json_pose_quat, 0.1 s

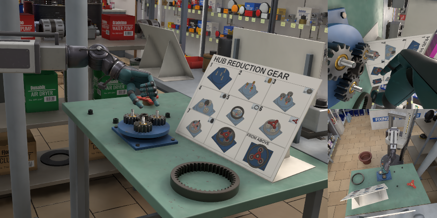R 721 188 121, 53 -63 -57, 77 64 1, 21, tips 15 20 122, 15 75 123, 6 36 87, -9 31 78, -18 32 69. Base. Camera 982 -986 480, -17 94 -30, 98 19 5
{"arm": {"position": [0.721, 0.188, 0.121], "rotation": [0.419, 0.381, 0.801, -0.192], "gripper": 0.021, "thumb": [0.015, 0.020, 0.122], "index": [0.015, 0.075, 0.123], "middle": [0.006, 0.036, 0.087], "ring": [-0.009, 0.031, 0.078], "little": [-0.018, 0.032, 0.069]}, "base": [0.000, 0.000, 0.000]}

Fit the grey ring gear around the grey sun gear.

{"arm": {"gripper": 0.032, "thumb": [0.014, 0.011, 0.124], "index": [0.015, 0.089, 0.121], "middle": [0.006, 0.040, 0.092], "ring": [-0.009, 0.032, 0.081], "little": [-0.018, 0.033, 0.070]}}
